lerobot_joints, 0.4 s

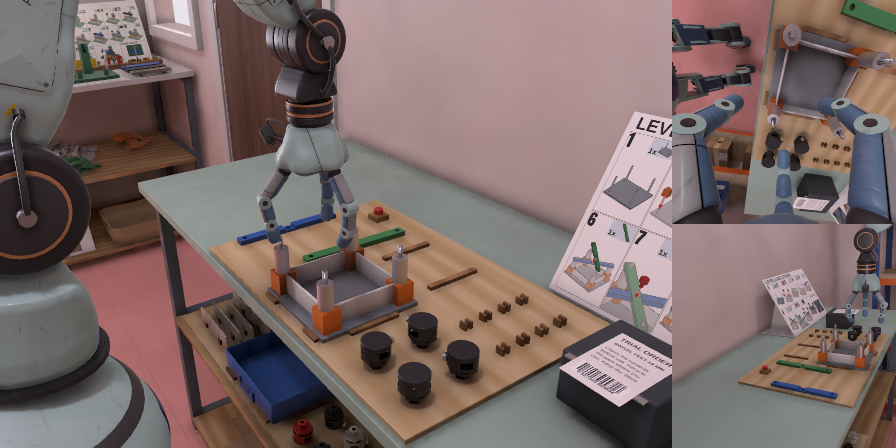R joints 10 4 130 3 37 22, 322 -57 160, 1 0 -100, 83 -55 1, 90, tips 0 -58 147, 43 25 147, -43 25 147. Torso joints 244. Base. Camera -223 -582 517, 67 60 -42, 66 -75 -3
{"j1.pos": 9.7, "j2.pos": 3.5, "j3.pos": 130.4, "j4.pos": 2.6, "j5.pos": 36.5, "j6.pos": 21.9, "grip.pos": 63, "thumb_x.pos": 0.0, "thumb_y.pos": -58.4, "thumb_z.pos": 146.9, "index_x.pos": 43.3, "index_y.pos": 25.0, "index_z.pos": 146.8, "middle_x.pos": -43.5, "middle_y.pos": 24.8, "middle_z.pos": 146.7, "t1.pos": 244.3, "forward.pos": 0.0, "left.pos": 0.0, "turn_left.pos": 0.0}

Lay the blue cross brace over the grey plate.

{"j1.pos": 2.5, "j2.pos": 8.4, "j3.pos": 126.0, "j4.pos": 0.8, "j5.pos": 36.0, "j6.pos": 41.8, "grip.pos": 40, "thumb_x.pos": 0.0, "thumb_y.pos": -44.4, "thumb_z.pos": 146.3, "index_x.pos": 25.8, "index_y.pos": 15.2, "index_z.pos": 132.2, "middle_x.pos": -26.0, "middle_y.pos": 15.0, "middle_z.pos": 132.1, "t1.pos": 244.3, "forward.pos": 0.0, "left.pos": 0.0, "turn_left.pos": 0.0}
